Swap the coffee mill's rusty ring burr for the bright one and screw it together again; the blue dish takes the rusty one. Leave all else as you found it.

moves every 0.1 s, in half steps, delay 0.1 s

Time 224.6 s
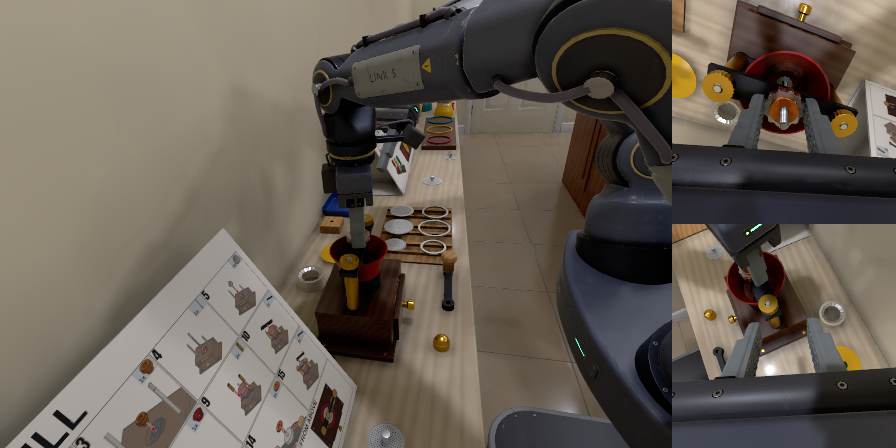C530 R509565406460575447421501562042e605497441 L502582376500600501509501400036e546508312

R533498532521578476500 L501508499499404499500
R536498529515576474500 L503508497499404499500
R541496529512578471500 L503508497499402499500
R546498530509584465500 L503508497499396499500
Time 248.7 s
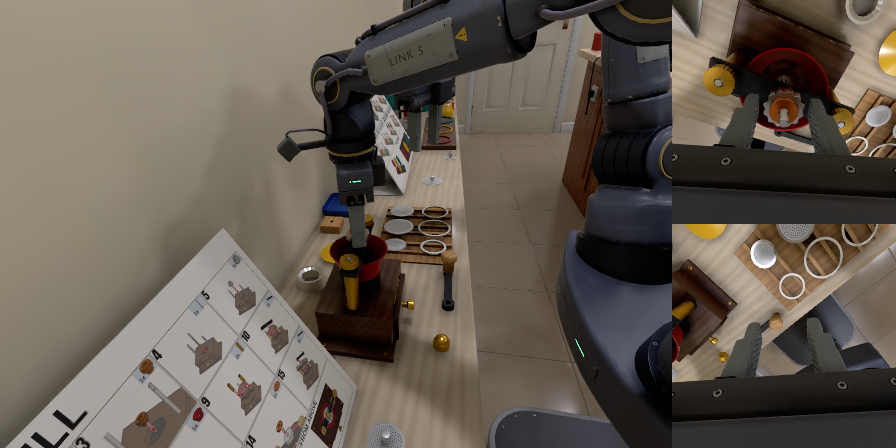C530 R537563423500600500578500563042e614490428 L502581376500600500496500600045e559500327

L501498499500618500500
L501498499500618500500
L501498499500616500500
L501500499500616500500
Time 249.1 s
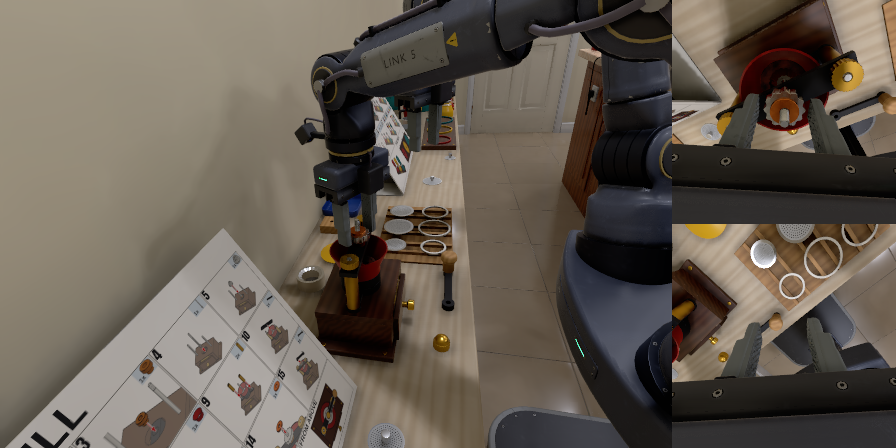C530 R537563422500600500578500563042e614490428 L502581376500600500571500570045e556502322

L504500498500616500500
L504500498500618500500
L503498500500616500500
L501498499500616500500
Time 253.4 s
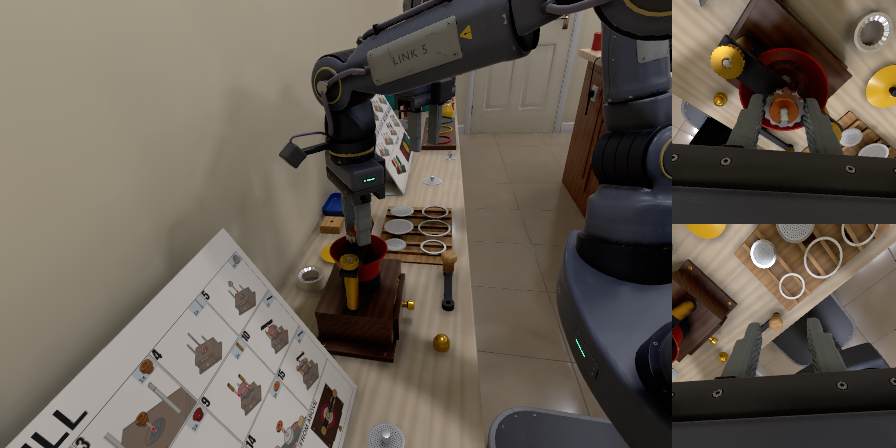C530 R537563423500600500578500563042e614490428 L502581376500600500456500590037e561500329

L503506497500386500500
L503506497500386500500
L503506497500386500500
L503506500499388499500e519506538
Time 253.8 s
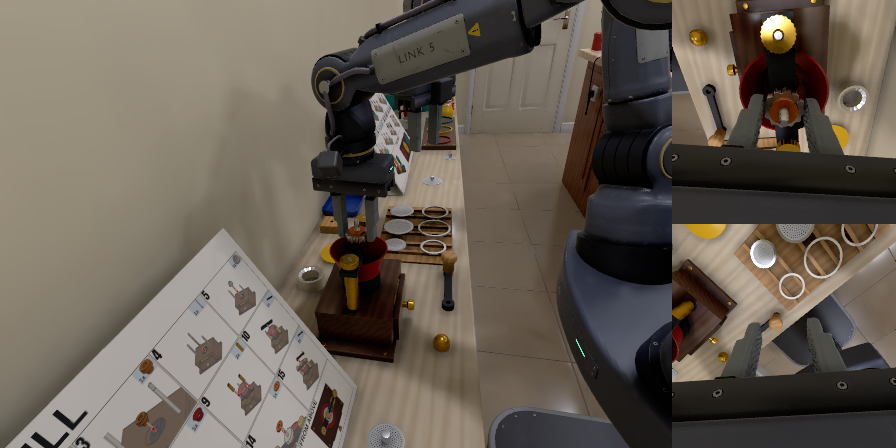C530 R537563423500600500578500563042e614490428 L502581376500600501405500530037e565499334

L504506498499396499500
L504502498500432500500
L503496497500470500500
L503488497
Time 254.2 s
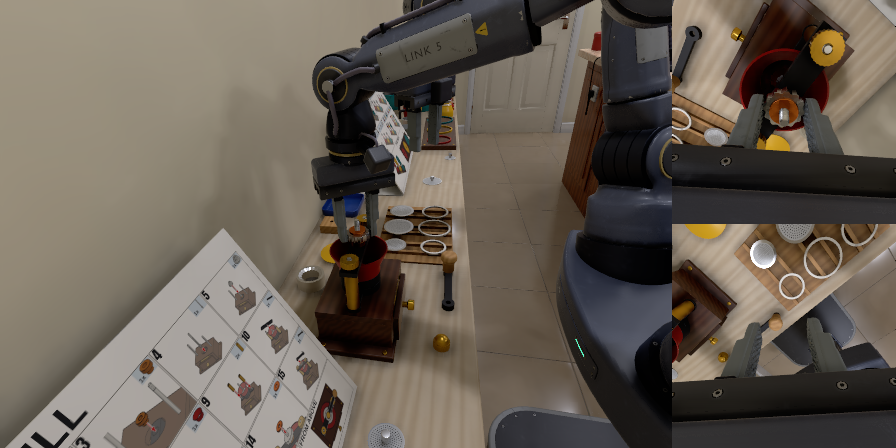C530 R537563423500600500578500563042e614490428 L502581376500600500403500474037e568500340

L501480499
L503484500
L501490499
L501496499
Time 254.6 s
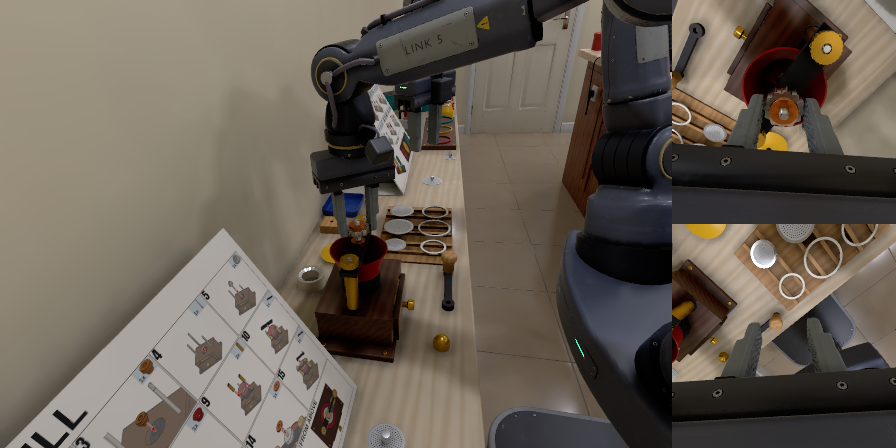C530 R537563423500600500578500563042e614490428 L502578376500600500404500471037e569500340

L501498499
hold
hold
L501488499
L501478499
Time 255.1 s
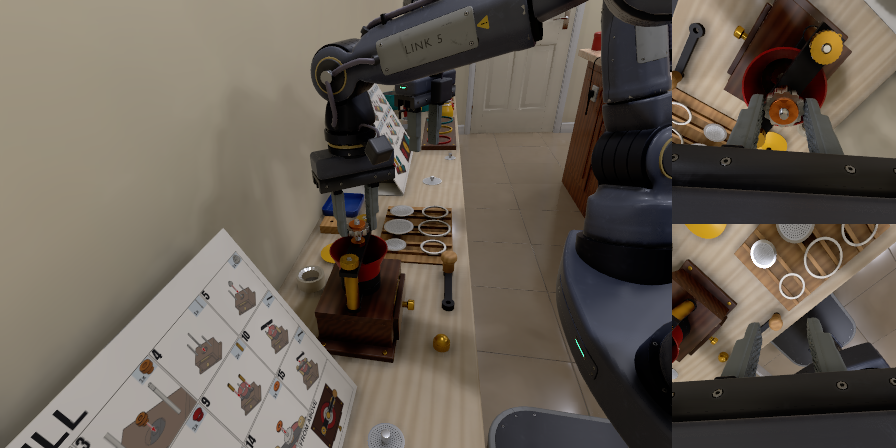C530 R537563423500600500578500563042e614490428 L502578376500600500404500471037e569499340

L501464499
L501456499500502500500
L503456497500514500500
L507464493500528500500
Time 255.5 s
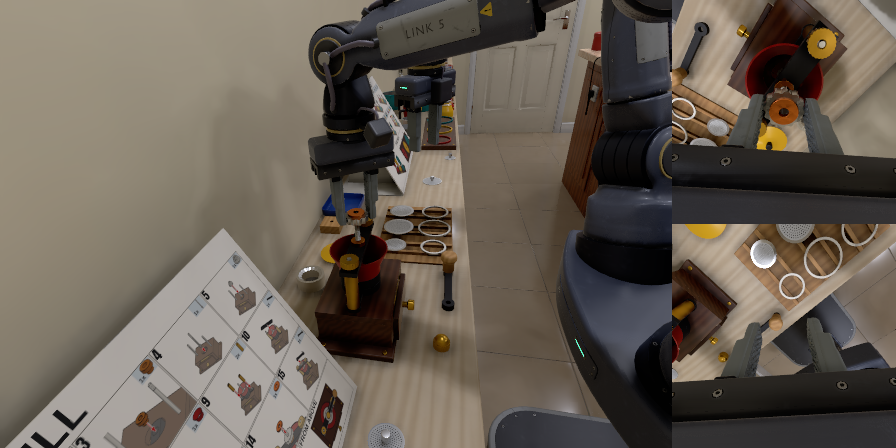C530 R537563423500600500578500563042e614490428 L502572376500600500404500471037e570499339

L515478484500546500500
L522490475500560500500
L529504467500566500500
L534514461500568500500
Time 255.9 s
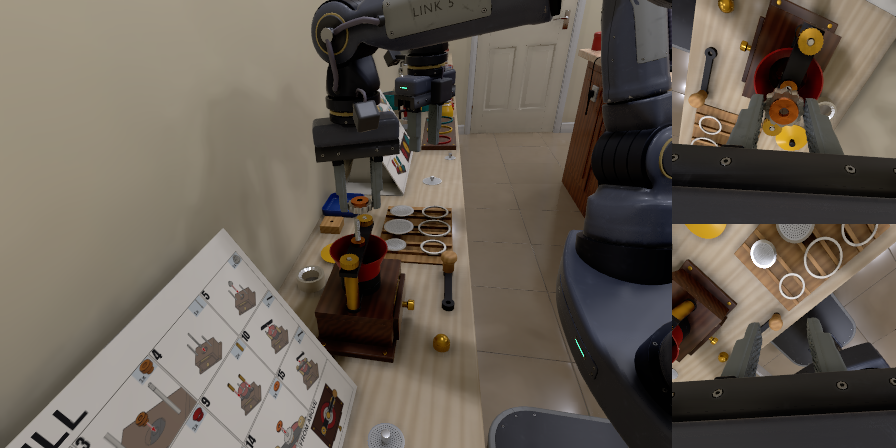C530 R537563423500600500578500563042e614490428 L504567374500600500400500495037e571496333

L533520463500560500500
L529520467500550500500
L525518472499542499500
R501500499500502500497 L522516472499538499500
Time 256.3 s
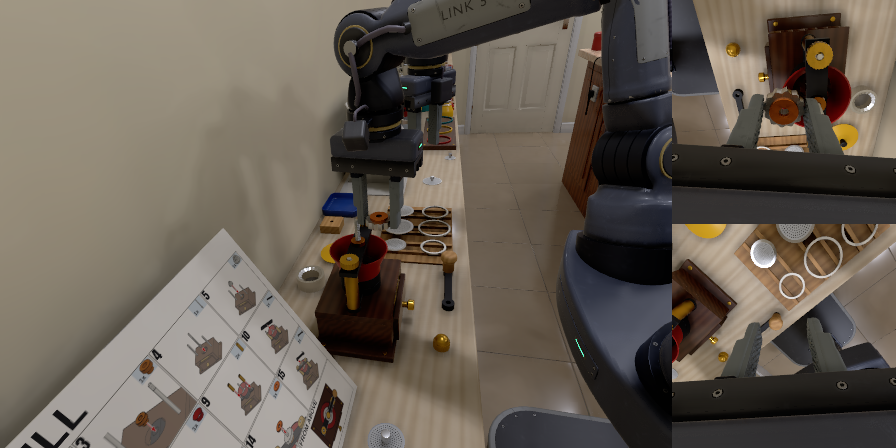C530 R537563422500600500578500563042e614490428 L510571366500600500410500543037e574492324

R497502492500510500500 L522516475500536500500
R486506482500524500500 L522516475500536500500
R471512466500548500500 L522516475500538500500
R457516454500572500500 L522516475501538499500
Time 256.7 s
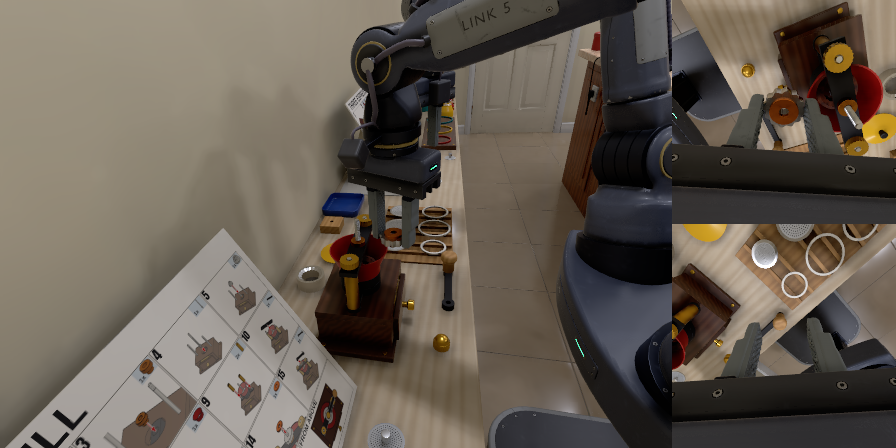C530 R535564421500600500583500556041e612490428 L515575360500600500425500566037e576491318

R447520440501590501500 L524518473501538499500
R441524434501600501500 L524518473500538500500
R439526433500604500500 L522516475500536500500
R439526433500604500500 L521516476500536500500
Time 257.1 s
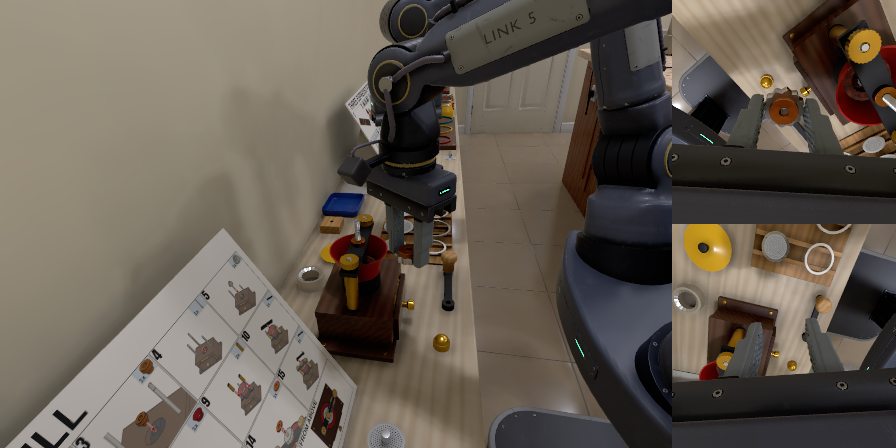C530 R525568410500600500600500500039e601491419 L519579355500600500446500584037e577490312

R441524434500602500500 L521518476500538500500
R444522440500596503500 L521518476500538500500
R453518451500582503500 L520518480500536500500
R463518457499568501500 L519522482500538500500
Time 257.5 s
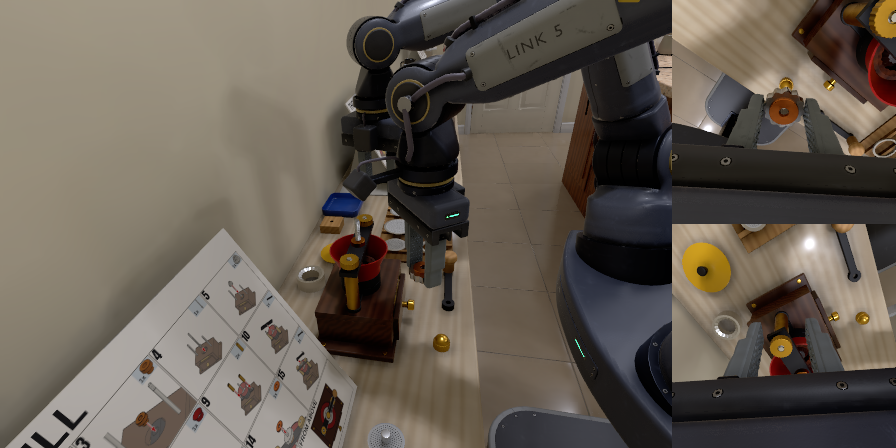C530 R512574397501600500575500434039e587496406 L523583350500600500471500596037e578489306

R477526475500542500500 L516524485500538500500
R489536488500520500500 L513524485500538500500
R498536496499508501500 L513524485499538501500
R503526500 L513526488500536500500
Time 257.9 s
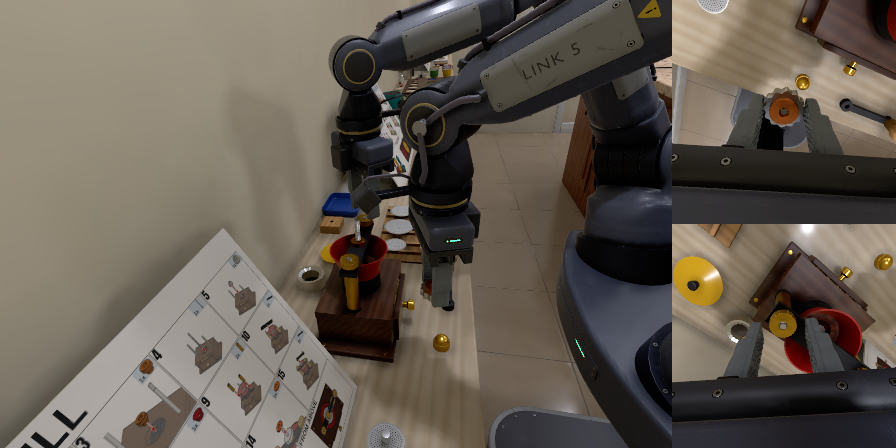C530 R506579390501600500548500412039e581500399 L526588347500600500498500600037e578490303

R501512501 L511528491500536500500
R501504501 L509528492500538500500
L508530494500538500500
L507530495500538500500
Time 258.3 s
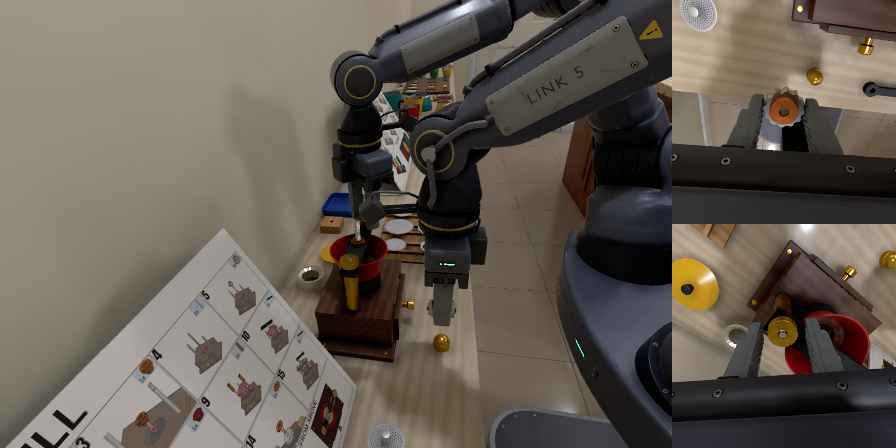C530 R506583390500600500547500412039e580501399 L528594344500600500524500597037e577490303

L507532495500536500500
L504534498500536500500
L503534500500536500500
L501536499500538500500
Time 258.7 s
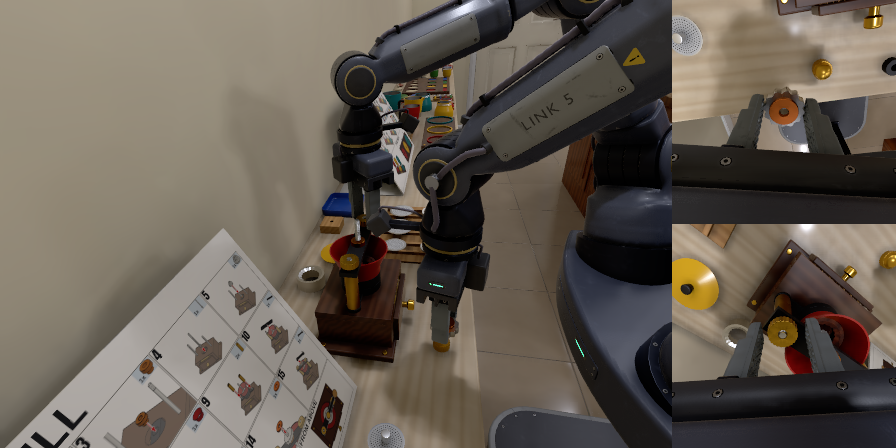C530 R506583390500600500547500412039e580501399 L529601343500600500550500587037e573491304

L503534500501536501500
L503534500500538503500
L503534500499538501500
L501536501500538500500
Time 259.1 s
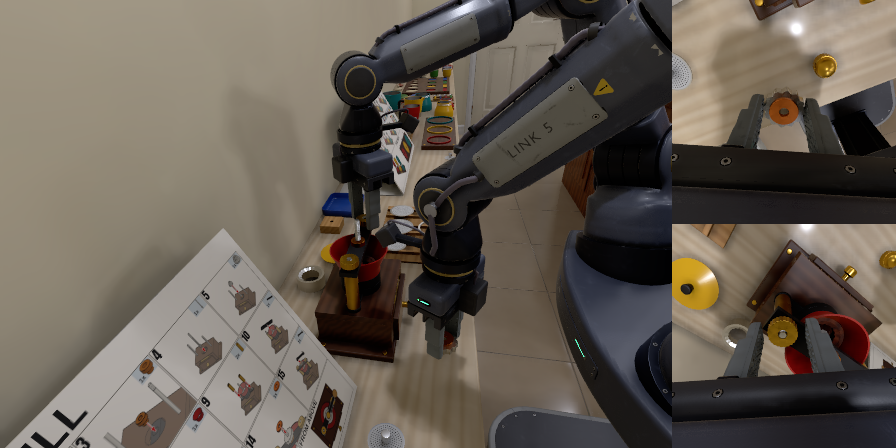C530 R506583390500600500547500412039e580501399 L529609343500600500571500570037e568493306

L501536501500536500500
L503538500500534500500
L503534500500524500500
L501532499500512500500
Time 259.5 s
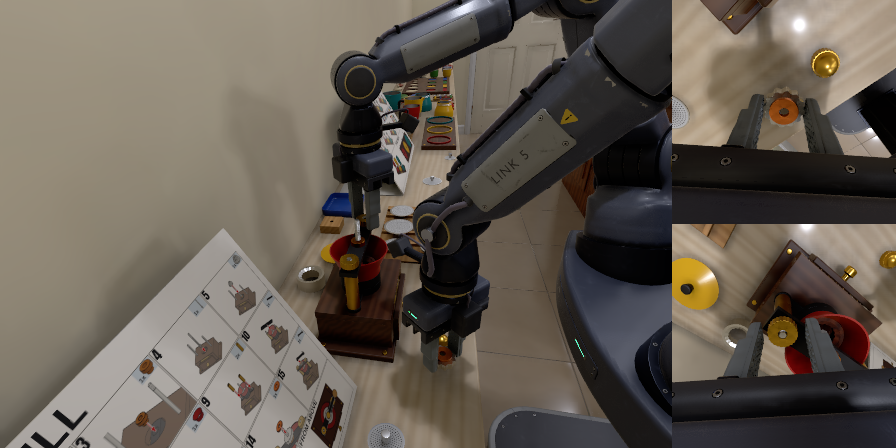C530 R506583390500600500547500412039e580501399 L529617343500600500587500549037e562496309

L500524500
R503498500501500501478 L501518501500500500515
L501508501
hold
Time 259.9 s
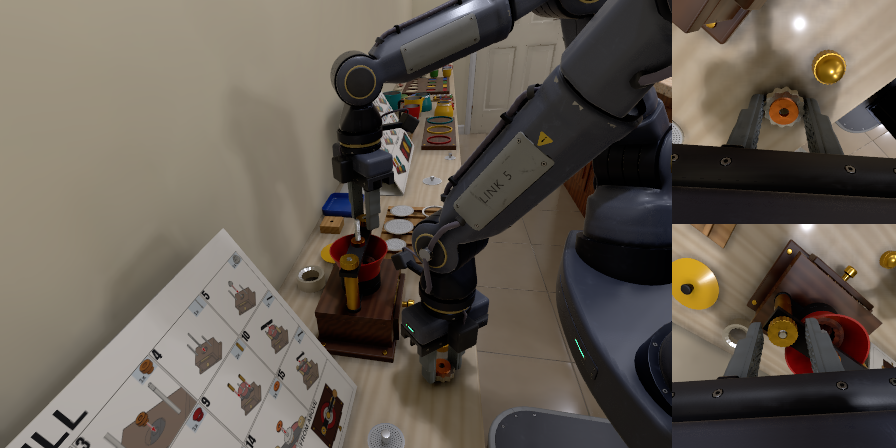C530 R506583390500600500547500412039e580501399 L529622343500600500590500544037e558499311

hold
hold
hold
hold
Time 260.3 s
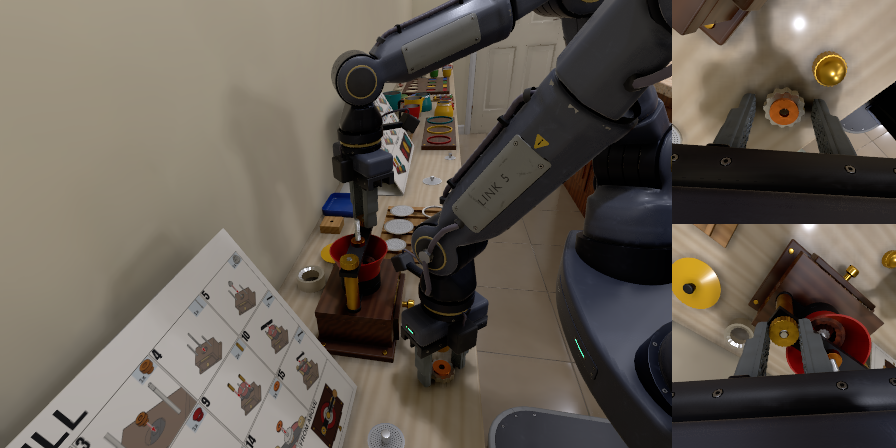C530 R506583391499600500547501412027e581500399 L529623344500600500590500544052e558499312

hold
R503500497499452499500 L503484500
R503500497499406499500 L503470500500502500490
R503500497499386499500 L501458499500512500500
R503500497500382500500 L499452499500524500500
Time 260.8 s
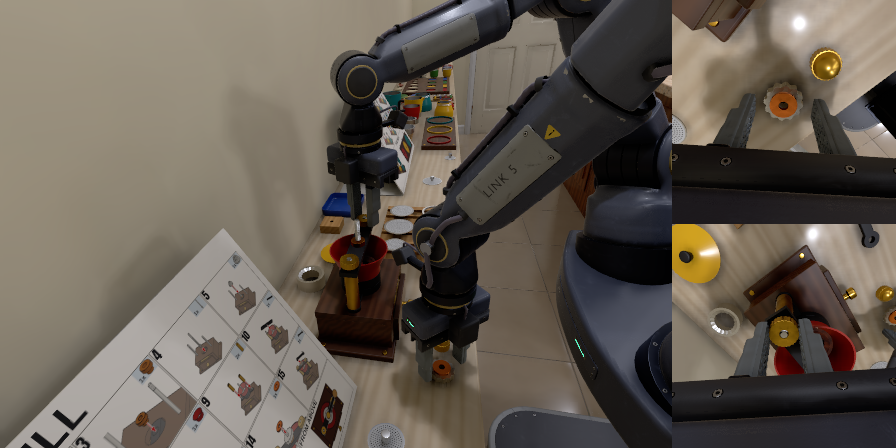C530 R506583391500600500579501438027e580501401 L529619343500600500590500543052e560498310

R503500497500382500500 L497446495500548500500
R503500497499382499500 L495444493500572500500
R504500496499382499500 L492438491500590500500
R504500496499382499500 L491434492500598500500
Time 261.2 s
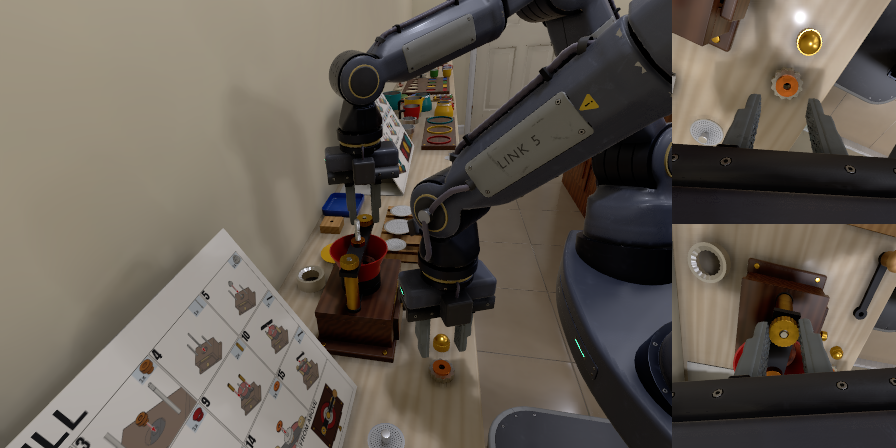C530 R505583391499600500600501506027e579501408 L528610343500600500599500513042e565495302

R505500497499382499500 L492432491500602500500
R505500497499382499500 L492432491500604500500
R505500497500382497500 L492430491500604500500
R505500497501382499500 L492430491500604500500
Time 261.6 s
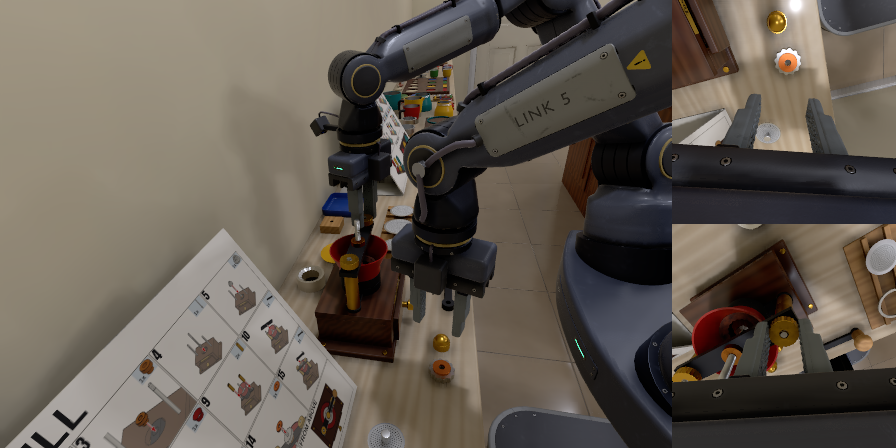C530 R505583391499600500553500585027e578502414 L526594341500600500577500436042e571494293

R505500497500384500500 L492432491500602500500
R505500497499380499500 L492430491500604500500
R505500497500382497500 L494434492500600500500
R505500497501384499500 L494440492500590500500
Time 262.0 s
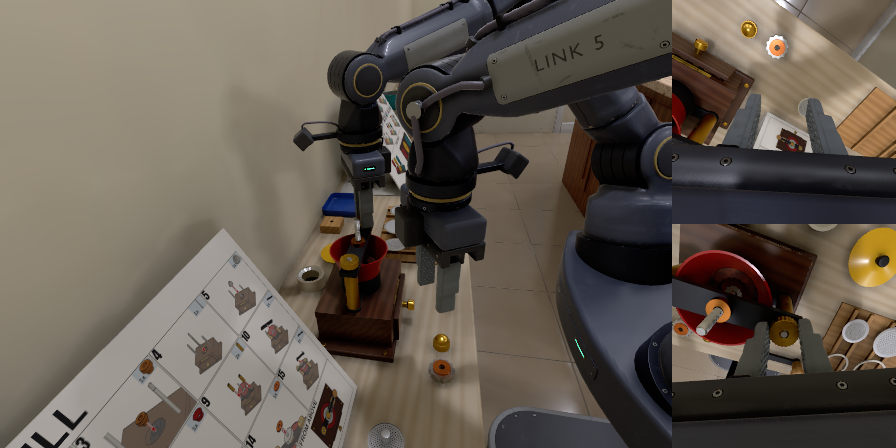C530 R505583391499600500473500596027e577504419 L524579339500600500514500401042e576493288

R504500498500382500500 L495448493500576500500
R504500498500380500500 L497458495500562500500
R504500498501382499500 L498472496500542500500
R504500498501384499500 L500484497500526500500
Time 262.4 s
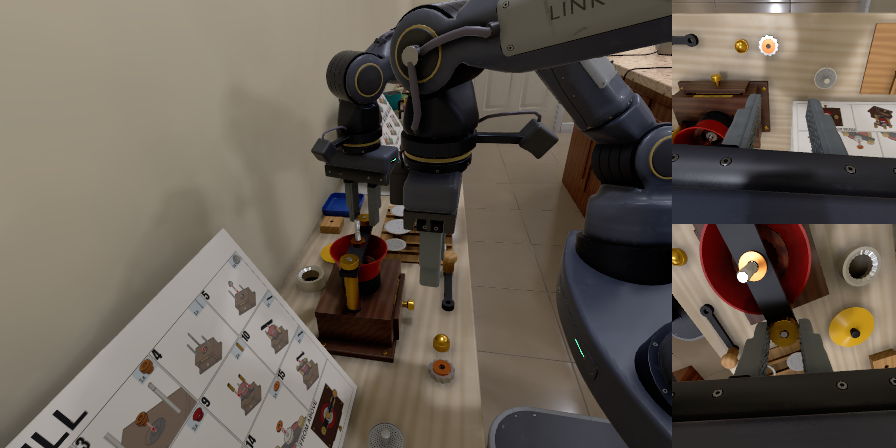C530 R505583390500600500411500545027e575507424 L522570337500600500464500407042e579493286

R504500498500380500500
R504500498499382499500 L501496501500504500500
R504500498499382499500 L501498501
R504500498499384499500
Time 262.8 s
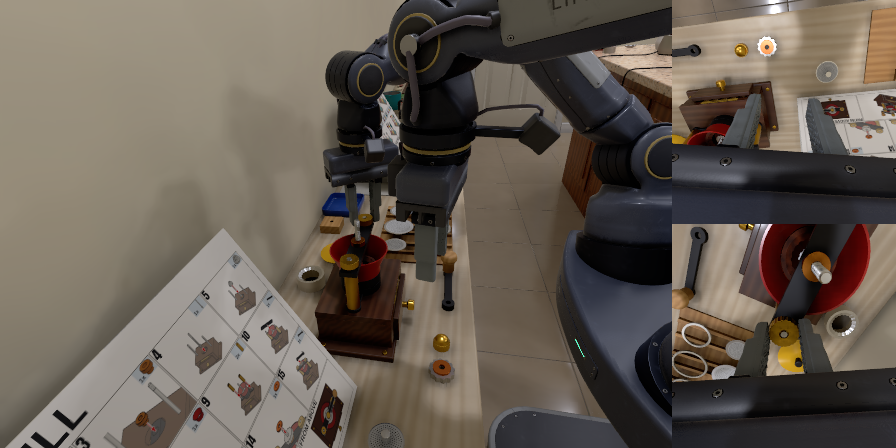C530 R506583390500600500407500464027e573510428 L522568337500600500456500410042e579493286

R504500498499382499500
R504500498500392500510
R504500498500430500508
hold
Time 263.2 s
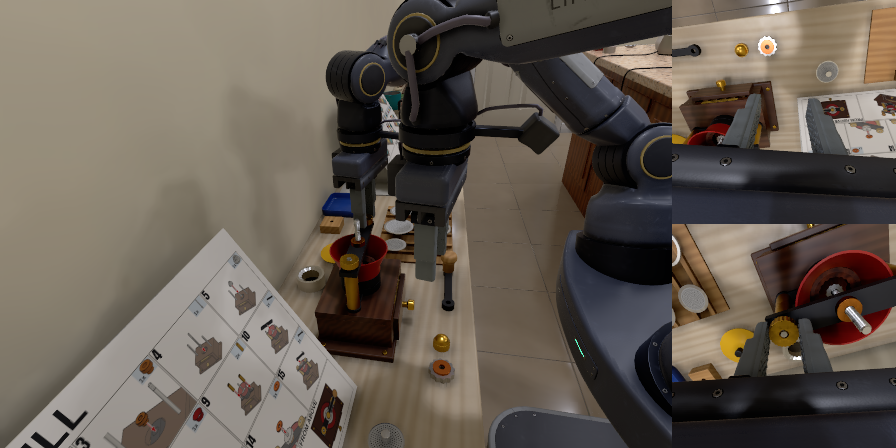C530 R506583391499600500460500408027e571513432 L522568337500600500456500410042e579493286

hold
R501498501500508500500
R501498501500546500500
R501498501500588500500
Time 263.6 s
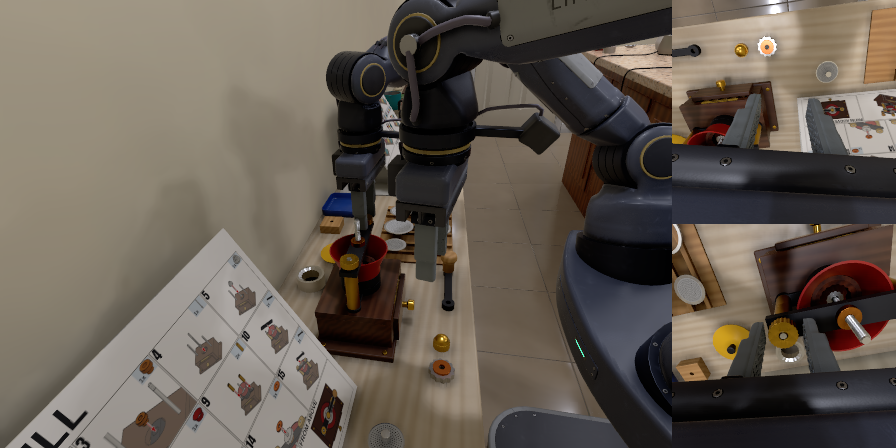C530 R506583390500600500464500407035e571513433 L522568337500600500456500410042e579493286

R503498500500612500500
R501498499500616500500e505490486
R501498499500616500500
R501500501500618500500
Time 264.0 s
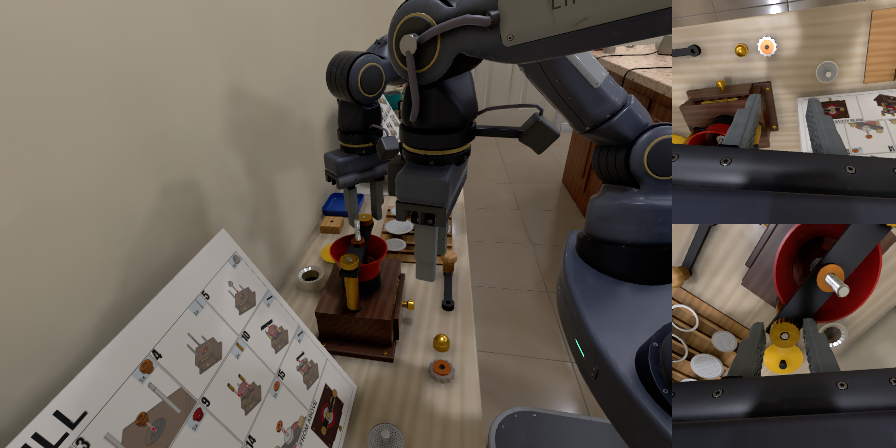C530 R506583390500600500407500463035e572510429 L522568337500600500456500410042e579493286

R503498500500616500500
R503498500500616500500
R501498501500616500500
R501500501500616500500
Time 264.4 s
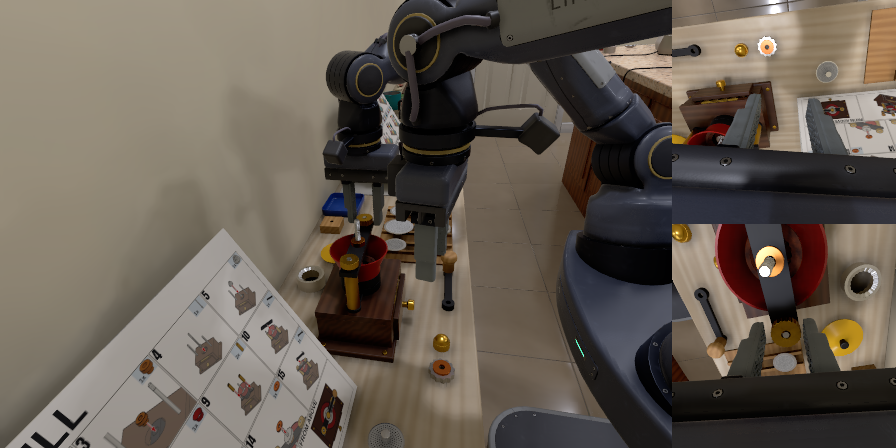C530 R506583390500600500411500545035e574508425 L522568337500600500456500410042e579493286

R503498500500614500500
R503498500500614500500
R503498500500616500500
R501498501500618500500
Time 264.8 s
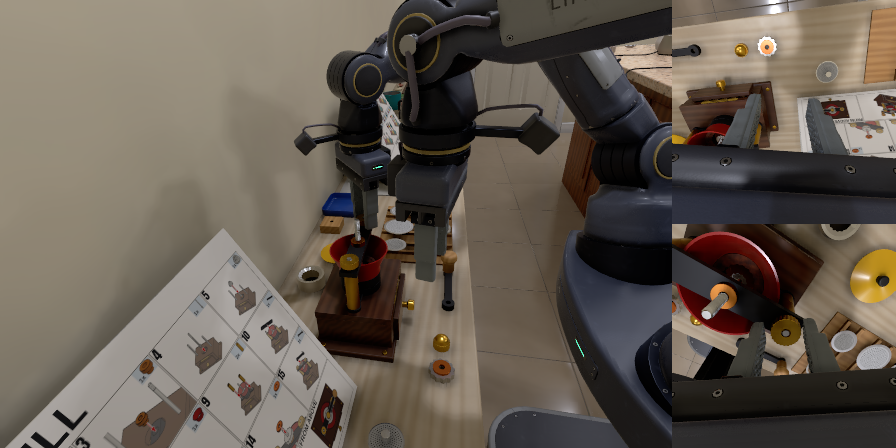C530 R506583390500600500472500596035e576505420 L522568337500600500456500410042e579493286

R501498501500618500500
R501498501501616501500
R503500500501616501500
R503500500500614500500
